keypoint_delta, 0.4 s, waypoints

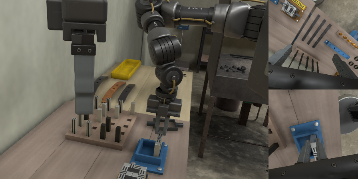R 127 447 770, 0 100 0, 97 0 -23, 16. L -59 130 334, 0 100 0, 16 0 -99, 110. Base. Camera 537, 3 36 93, 100 -8 0

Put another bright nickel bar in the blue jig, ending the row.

R500504500505500499496500501 L500500500 B500500500
